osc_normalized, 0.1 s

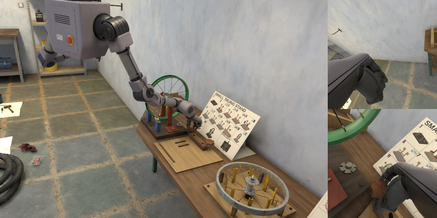R 517 -419 51, 0 0 -100, 100 -9 0, 53, tips 15 12 125, 23 80 126, 5 79 125, -11 40 65, -27 38 58. L 440 420 361, 0 0 -100, -93 -37 0, 0, tips 21 -44 81, 20 -47 125, 5 -44 74, -11 -40 66, -27 -38 60. Base. Camera -774 -1124 871, 73 54 -42, 61 -79 6

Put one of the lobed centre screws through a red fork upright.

[-0.001, 0.000, 0.018, 0.000, 0.000, 0.000, 0.23, -0.002, 0.017, -0.006, 0.000, -0.017, -0.004, 0.000, -0.015, -0.004, 0.000, 0.000, -0.010, 0.000, 0.000, -0.008, 0.000, 0.000, 0.000, 0.000, 0.000, 0.000, 1.00, 0.000, 0.000, 0.000, 0.000, 0.000, 0.000, 0.000, 0.000, 0.000, 0.000, 0.000, 0.000, 0.000, 0.000, 0.000, 0.000, 0.000, 0.000]
